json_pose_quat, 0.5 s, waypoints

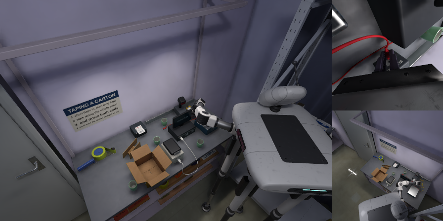R 647 446 42, -4 57 -82, -43 73 53, 11. Base. Camera -581 551 1253, 73 5 -68, 6 -100 -1
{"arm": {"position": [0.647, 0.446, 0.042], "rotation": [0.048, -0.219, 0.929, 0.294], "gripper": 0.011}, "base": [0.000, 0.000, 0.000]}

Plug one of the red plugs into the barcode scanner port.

{"arm": {"position": [0.651, 0.447, 0.040], "rotation": [0.048, -0.218, 0.929, 0.295], "gripper": 0.000}}
